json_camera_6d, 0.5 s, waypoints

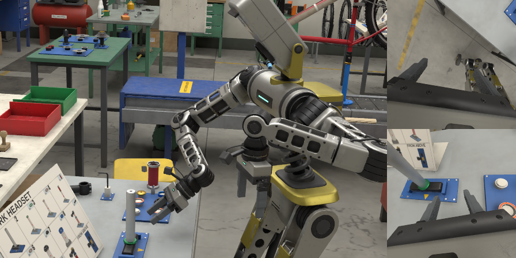R -132 280 1899, -78 63 3, -21 -31 93, 57. L 142 184 1472, -5 95 31, -29 -31 90, 110. Base. Camera 1662, 5 -95 -31
{"right": {"position": [-0.132, 0.280, 1.899], "rotation": [-0.592, -0.712, -0.378, -0.214, -0.313, 0.925], "gripper": 0.057}, "left": {"position": [0.142, 0.184, 1.472], "rotation": [-0.955, 0.049, -0.291, -0.292, -0.315, 0.903], "gripper": 0.110}, "base": [0.000, 0.000, 0.000]}

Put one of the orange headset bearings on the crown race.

{"right": {"position": [-0.116, 0.238, 2.018], "rotation": [-0.603, -0.731, -0.320, -0.116, -0.317, 0.941], "gripper": 0.057}, "left": {"position": [0.143, 0.184, 1.472], "rotation": [-0.955, 0.049, -0.292, -0.292, -0.314, 0.904], "gripper": 0.110}, "base": [0.000, 0.000, 0.000]}
